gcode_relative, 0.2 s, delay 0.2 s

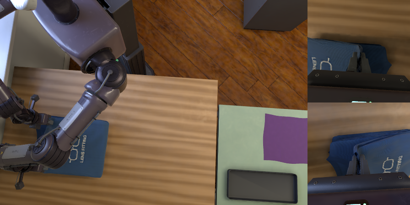R 441 84 930, -7 20 -98, -70 69 19, 7. L 591 242 923, 2 28 -96, 70 -69 -19, 7. Base. Camera 97 460 2074, -10 -10 -99, -76 64 1

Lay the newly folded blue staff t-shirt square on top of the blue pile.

T1 G91 G1 X2.8 Y-3.5 Z-5.3 A0.4 B0.0 C-0.5 S0.3
T2 G91 G1 X3.6 Y-2.7 Z-5.9 A0.4 B0.2 C-0.3 S0.4
